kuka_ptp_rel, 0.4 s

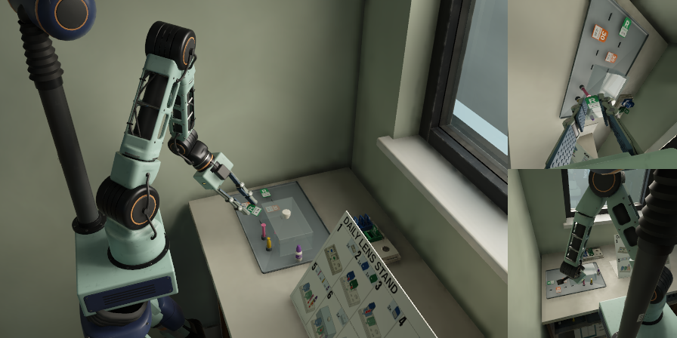R joints -35 29 24 139 91 -46 16, 357 200 127, 56 -20 -81, 74 56 37, 28. Torso joints 385. Base. Camera 63 -978 1110, 22 79 -58, 96 -29 -4

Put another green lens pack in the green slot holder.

PTP_REL {A1 7.92, A2 -2.43, A3 -4.95, A4 1.08, A5 -16.29, A6 3.89, A7 29.36}
GRIP(20.0)
